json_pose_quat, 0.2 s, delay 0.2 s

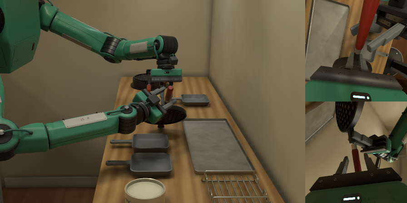R 684 -121 211, 61 78 15, -68 42 60, 50. L 679 -64 172, 4 -30 -95, -99 -15 1, 16. Base. Camera 718 -1443 617, -6 95 -31, 100 7 1
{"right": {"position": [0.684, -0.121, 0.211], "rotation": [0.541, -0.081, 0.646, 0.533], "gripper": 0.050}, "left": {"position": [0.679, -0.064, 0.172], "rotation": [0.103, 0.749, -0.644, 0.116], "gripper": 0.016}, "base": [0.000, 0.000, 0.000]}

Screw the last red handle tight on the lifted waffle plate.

{"right": {"position": [0.686, -0.121, 0.214], "rotation": [0.466, -0.143, 0.702, 0.520]}, "left": {"position": [0.679, -0.064, 0.174], "rotation": [0.103, 0.748, -0.645, 0.118], "gripper": 0.000}}
